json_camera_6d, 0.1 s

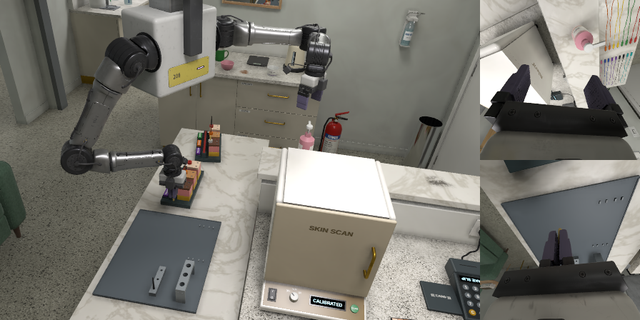R -266 132 1517, -7 83 55, 99 14 -8, 4. L 251 -214 1376, -7 83 56, 62 -41 68, 94. Base. Camera 1134, 7 -83 -56
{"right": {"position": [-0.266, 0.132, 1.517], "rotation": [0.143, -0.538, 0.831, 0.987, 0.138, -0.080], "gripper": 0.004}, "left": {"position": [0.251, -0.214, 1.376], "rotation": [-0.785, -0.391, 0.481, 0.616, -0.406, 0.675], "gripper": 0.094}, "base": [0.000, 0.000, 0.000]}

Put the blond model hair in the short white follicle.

{"right": {"position": [-0.262, 0.096, 1.554], "rotation": [0.142, -0.545, 0.826, 0.988, 0.133, -0.083], "gripper": 0.000}, "left": {"position": [0.251, -0.214, 1.376], "rotation": [-0.785, -0.390, 0.481, 0.616, -0.405, 0.675], "gripper": 0.094}, "base": [0.000, 0.000, 0.000]}
